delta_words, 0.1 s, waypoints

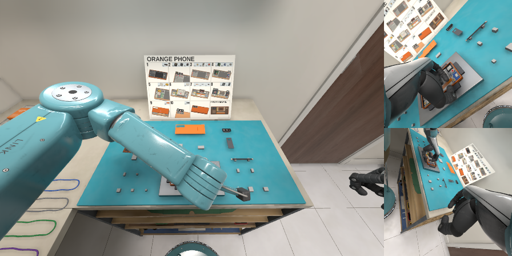R 400 326 90, 0 100 0, -65 0 76, 13, tips 17 27 106, 17 67 108, 6 44 74. L 31 435 171, 0 99 -14, 1 -14 -99, 5, tips 18 -33 107, 18 -62 108, 7 -43 74. Base. Head 0 46. Camera 466, 0 72 70, 100 0 0

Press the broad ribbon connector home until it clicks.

R right 0 tipaway 0 open 1t500500500i500500500m500500499 L down 1 tipaway 0 open 1t500501500i500500500m500500500 B500500500
